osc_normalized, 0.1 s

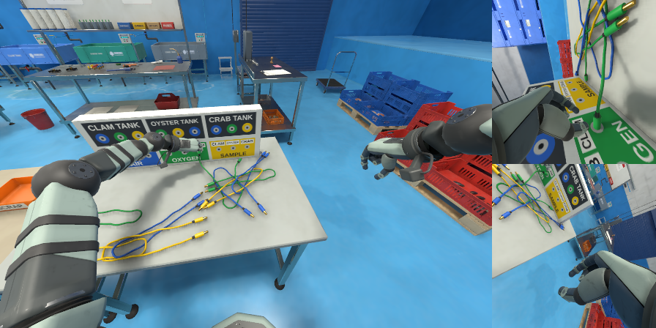R 476 -277 1075, 9 -19 -98, 91 42 0, 13, tips 13 21 105, 13 57 105, 6 37 63, -9 34 55. L 716 304 913, 71 4 -70, -14 99 -8, 11, tips 13 -23 104, 12 -57 105, 5 -36 62, -9 -34 55. Base. Head 7 41. Camera 137 9 1368, 74 9 -66, 12 -99 0

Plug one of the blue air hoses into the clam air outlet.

[-0.002, -0.003, 0.004, 0.000, 0.000, 0.000, 0.87, 0.000, 0.064, -0.012, 0.006, -0.057, -0.012, 0.000, 0.000, -0.006, -0.004, 0.005, -0.009, -0.049, -0.072, 0.023, -0.002, 0.013, -0.144, 0.75, 0.000, 0.000, 0.000, 0.000, 0.000, 0.000, 0.000, 0.000, 0.000, 0.000, 0.000, 0.000, 0.000, 0.000, 0.000, 0.000, 0.000]
